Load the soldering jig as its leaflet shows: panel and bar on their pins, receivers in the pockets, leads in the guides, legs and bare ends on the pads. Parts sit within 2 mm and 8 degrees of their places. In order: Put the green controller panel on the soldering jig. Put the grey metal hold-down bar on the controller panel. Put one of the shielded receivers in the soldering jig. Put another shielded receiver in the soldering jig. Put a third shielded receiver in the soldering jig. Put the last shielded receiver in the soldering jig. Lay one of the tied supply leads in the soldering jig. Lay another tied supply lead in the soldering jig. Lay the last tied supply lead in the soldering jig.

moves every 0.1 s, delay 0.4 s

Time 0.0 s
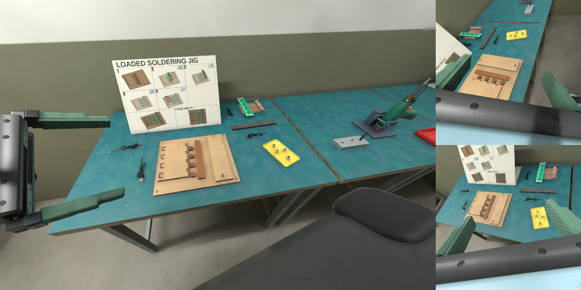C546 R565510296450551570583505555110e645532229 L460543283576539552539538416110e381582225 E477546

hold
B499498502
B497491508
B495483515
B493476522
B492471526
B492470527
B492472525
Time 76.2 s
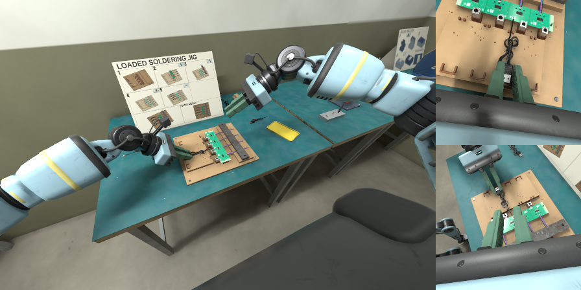C546 R506567351424564491487499599017e607539307 L474605335567569528539499408021e396562254 E477546

R499495500 L487473495e488483494
R499498500 L489477495
L491484496
L494489497
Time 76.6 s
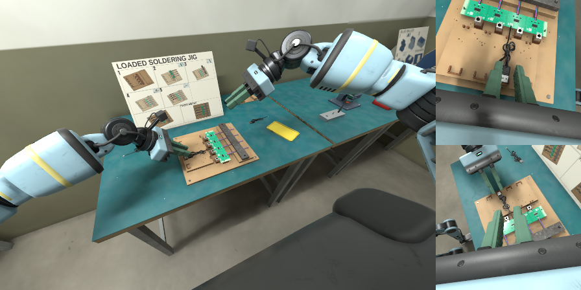C546 R506560351424565491487499599017e607537308 L473597334567569528539499408019e394559253 E477546

L496495498
L499498500
hold
hold
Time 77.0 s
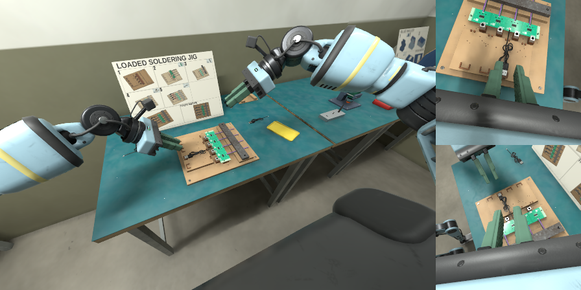C546 R506559351424565491487499599017e606536308 L468588332567569528539499408019e390552251 E477546

hold
B501498499
B503494498
B504490496
B506485495
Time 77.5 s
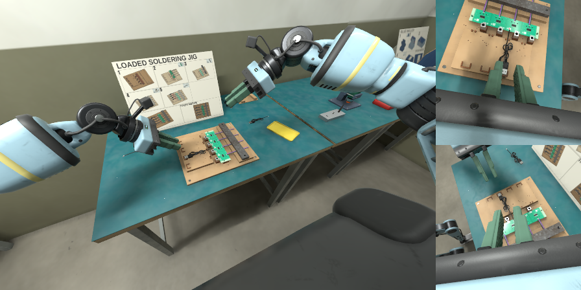C546 R506559351424565491487499599017e606536308 L467587332567569528539499408019e389552250 E477546

B507481494
B509477492
B510474491
B511471490
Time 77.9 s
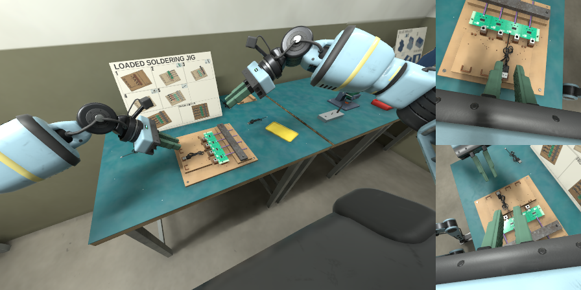C546 R506559351424565491487499599017e607536308 L468587332567569528539499408019e389552250 E477546

B512469489
B513467488
B514465488
B515463488
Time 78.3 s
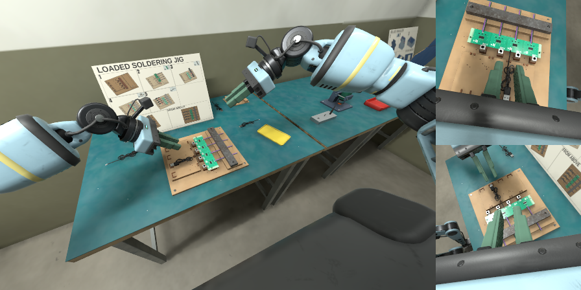C546 R506559351424565491487499599017e606536308 L468587332567569528539499408019e389552250 E477546

B515462487
B515462487
B514463487
B514463487
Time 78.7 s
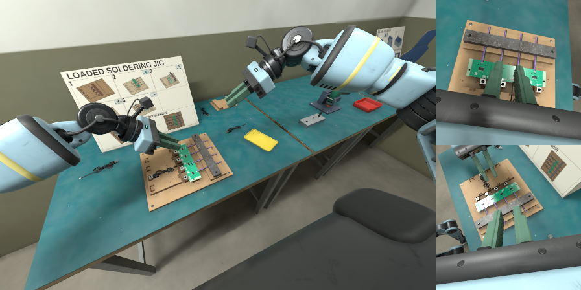C546 R506559351424565491487499599017e606536308 L468587332567569528539499408019e389552250 E477546

B514464487
B513466488
B512468489
B512471490
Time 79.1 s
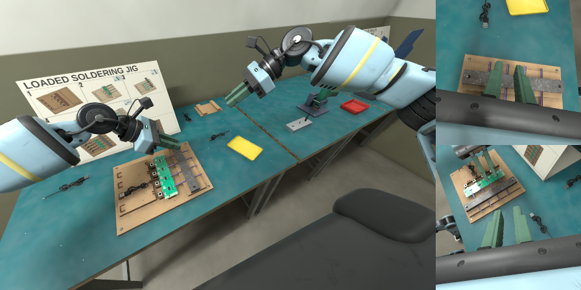C546 R506559351424565491487499599017e606536308 L467587331567569528539499408019e389552250 E477546

B511474491
B509477492
B507481493
R500499499500501500500 B506485495
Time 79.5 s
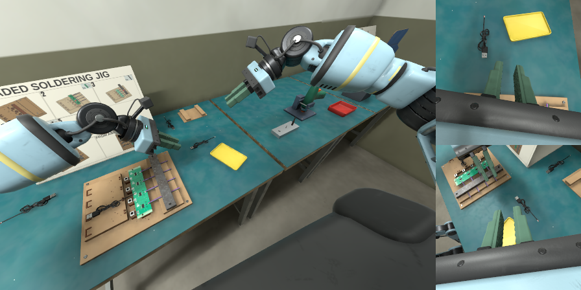C546 R506559351424564491487499599017e606536308 L467588331567569528539499408019e389552250 E477546

B504489496
R499500500500500500500 B503493498
hold
hold
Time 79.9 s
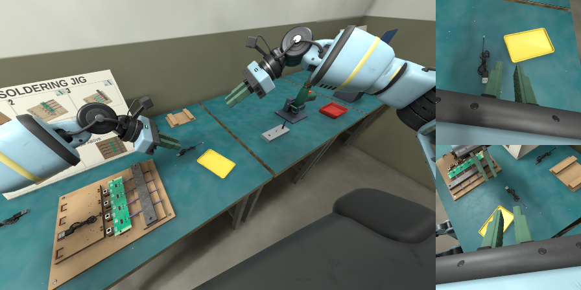C546 R506559351424564491487499599017e606536308 L467588331567569528539499408019e389552250 E477546

hold
hold
hold
E502500
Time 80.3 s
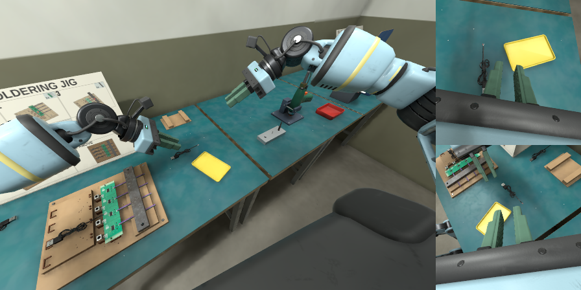C546 R506559351424564491487499599017e606536308 L467587331567569528539499408019e389552250 E477546

E517500
E544499
E578499
E609498
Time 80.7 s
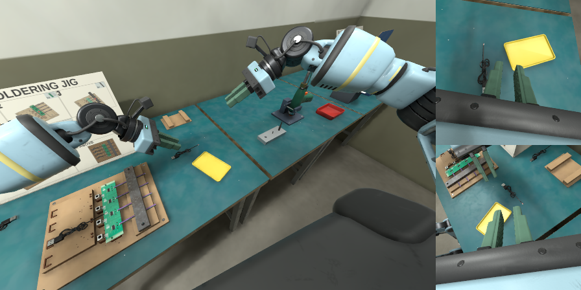C546 R506559351424564491487499599017e606536308 L467587332567569528539499408019e389552250 E477546

E631498
E640498
E634498
E615498
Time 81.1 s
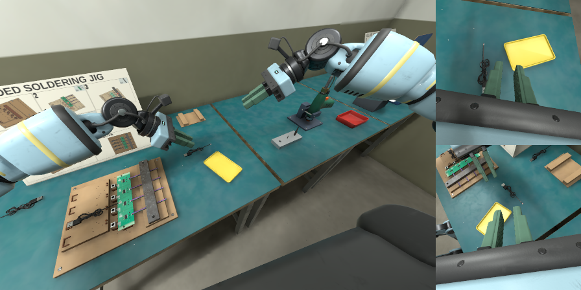C546 R525559348424564503503499600017e617536290 L484588335571569517525499403019e394552267 E486546

E583499
E548500
hold
hold
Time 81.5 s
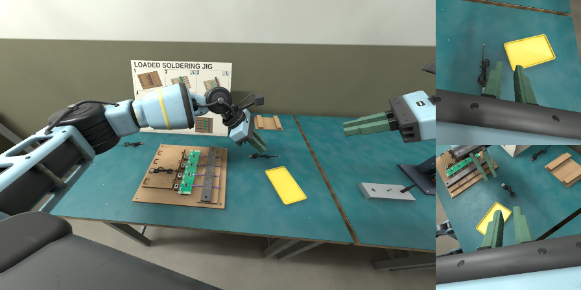C546 R586559314437564544557499582017e632537215 L545588325568569476468499405019e432552317 E519545

hold
hold
hold
hold
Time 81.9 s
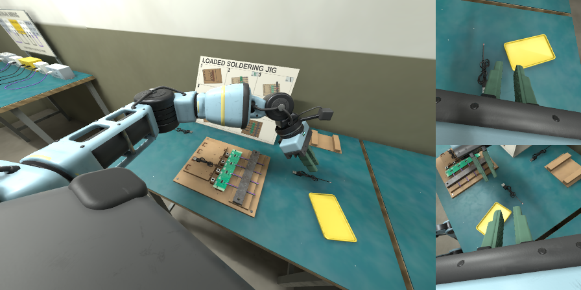C545 R607559285452564560578499563017e623537177 L570588308559569457442499418019e460552332 E536545

L496503507500497500520
L491506514499495499500
L485510521499492498500
L483513525499490498500
L484514524499491498500
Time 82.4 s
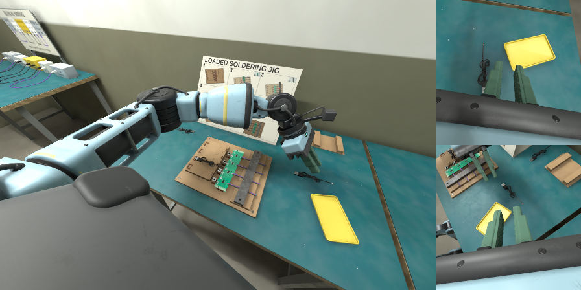C545 R608559285453564560578499562017e623537176 L571588308559569457442499419019e461552332 E536545

L486512521499493498500
L490510515499494499500
L493507510500496500500
L497504505500498500500
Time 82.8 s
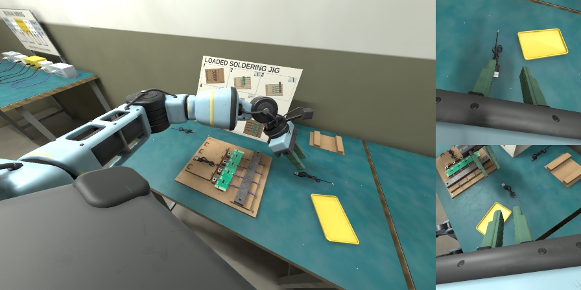C545 R608559285453564560578499562017e623537176 L565593317565567464453499412039e452555334 E536545

L499501502
hold
hold
L506505497500500500482
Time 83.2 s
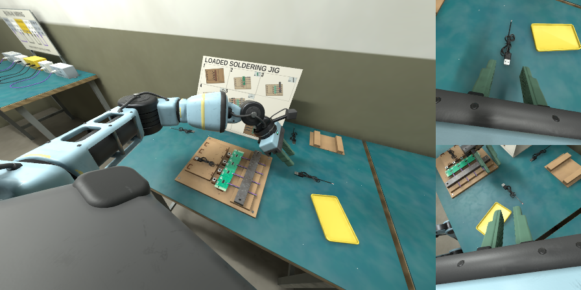C545 R608559285453564560578499562017e623537176 L561596323569565469460499409039e446557334 E536545

L513512493
L519517490500501500500
L521519488
L518519490
L514517493501500500500
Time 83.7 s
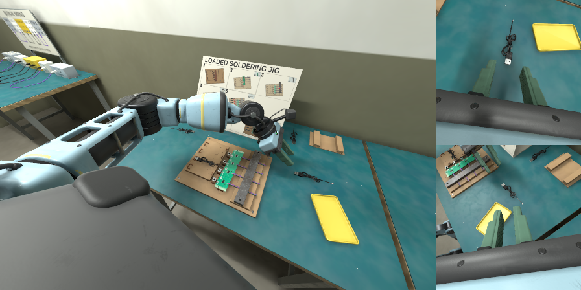C545 R608559285453564560578499562017e623537176 L562597323569565469460499408033e446558334 E536545

L509514496
L505511498
L502506499
hold
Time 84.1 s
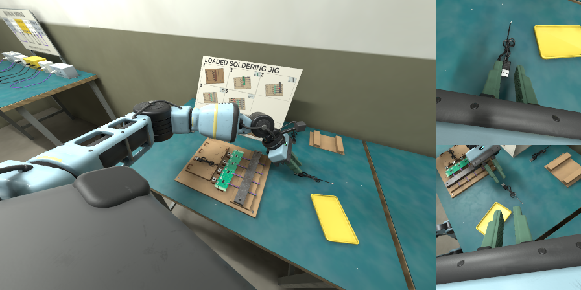C545 R608559285453564560578499562017e623537176 L570605318569565468459498409021e455562332 E536545

L500500500
hold
L500500500500500500479
hold
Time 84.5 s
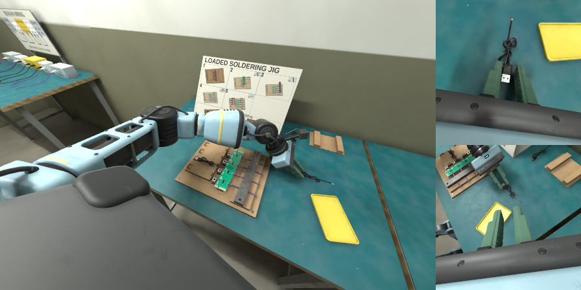C545 R608559285453564560578499562017e623537176 L573610317569565468459499409021e458564330 E536545

hold
hold
hold
hold
L500498500
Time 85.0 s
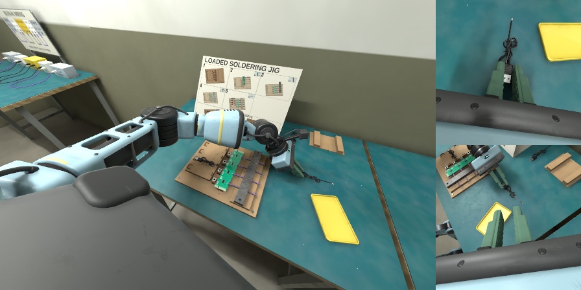C545 R608559285453564560578499562017e623537176 L573610317569565469459499409013e458564330 E536545

L500489501
L497479502e496485505
L482475507
L466478514499501500500
L456482519499501500500
L452486520
